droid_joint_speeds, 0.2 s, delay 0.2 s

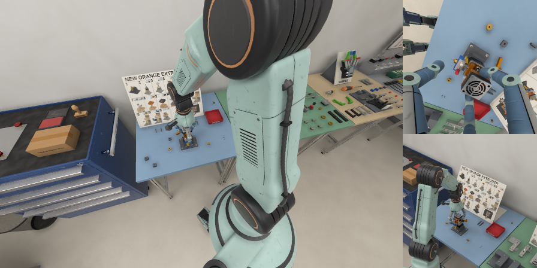R joints 5 12 122 1 39 18, 384 -32 130, 1 0 -100, 92 -39 1, 63, tips 0 -60 146, 26 14 147, -26 14 147. Torso joints 287. Base. Camera 28 164 678, 45 -36 -82, -63 -77 0

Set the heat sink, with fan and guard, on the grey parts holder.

[0.00, -0.04, -0.03, 0.00, 0.06, 0.00, 0.66, 0.000, 0.000, 0.000, 0.000, 0.000, 0.000, 0.000, 0.000, 0.000, 0.000, 0.000, 0.000, 0.00]
